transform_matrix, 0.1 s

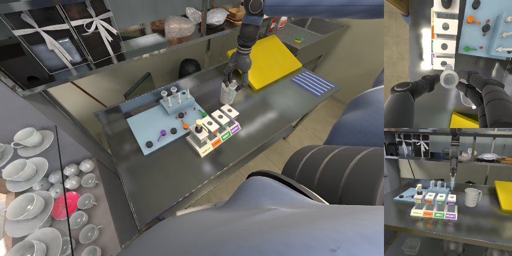R 625 -497 313, 2 0 -100, 97 24 2, 34, tips 0 -28 176, 15 29 178, -15 28 178. Head -24 53. Camera 122 -40 806, 55 -23 -80, -40 -92 0
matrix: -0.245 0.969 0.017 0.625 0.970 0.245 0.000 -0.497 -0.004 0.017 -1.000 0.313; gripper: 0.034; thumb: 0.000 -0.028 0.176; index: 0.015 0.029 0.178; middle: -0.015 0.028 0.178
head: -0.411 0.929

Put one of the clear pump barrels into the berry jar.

matrix: -0.244 0.970 0.006 0.610 0.970 0.244 -0.003 -0.504 -0.004 0.005 -1.000 0.294; gripper: 0.019; thumb: 0.000 -0.021 0.174; index: 0.015 0.024 0.176; middle: -0.015 0.023 0.176
head: -0.410 0.928
